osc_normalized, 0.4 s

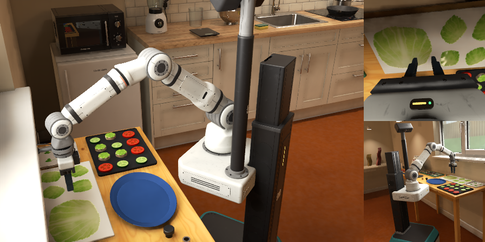R 351 583 101, 0 -1 -100, 80 -60 1, 36. Base. Camera -535 1289 870, 47 -76 -45, -85 -52 -1

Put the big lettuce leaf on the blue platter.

[-0.008, 0.015, -0.064, 0.000, 0.000, 0.000, 0.34, 0.000, 0.000, 0.000]
